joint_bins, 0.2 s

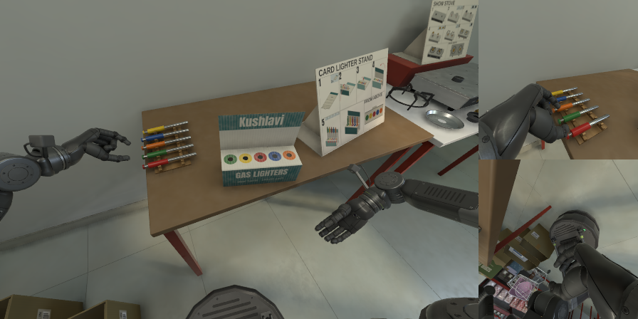R joints 36 86 -66 96 143 -73 53, 276 -314 -21, -29 95 8, 4 10 -99, 29, tips 15 25 125, 21 69 126, 4 69 125, -13 69 121, -27 72 109. L joints 40 53 -25 104 73 -44 37, 574 221 102, 19 -69 -70, -97 -4 -22, 23, tips 15 -19 124, 15 -71 125, 6 -43 75, -10 -40 66, -22 -39 59. Torso joints 208. Base. Camera 137 -18 490, 64 -16 -75, -21 -98 3

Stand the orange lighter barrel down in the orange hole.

128 128 128 128 128 128 128 79 128 128 128 128 128 128 128 128 128 128 128 128 128 128 128 163 105 104 116 88 90 147 42 128 127 128 129 133 127 128 128 127 128 128 128 128 128 128 128 128 128 128
